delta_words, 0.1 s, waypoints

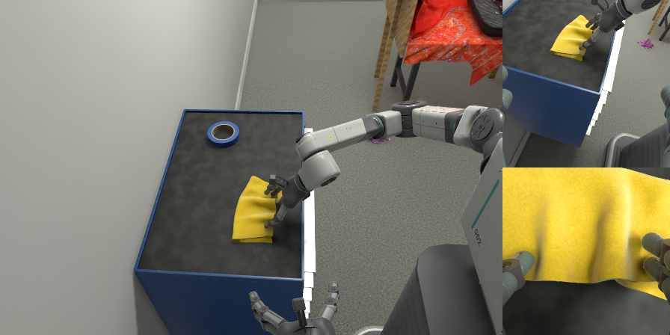R 3 950 693, -57 81 11, 10 -6 99, 94, tips 0 -54 146, 12 55 147, -12 59 147. L 41 708 314, -10 50 86, 99 -6 15, 126, tips 0 75 145, 12 -74 147, -12 -74 147. Camera 1935, -4 74 67, 100 5 0

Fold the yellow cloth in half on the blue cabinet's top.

R up 1 tipaway 0 open 1t500500500i500500500m500499500 L away 1 tipaway 0
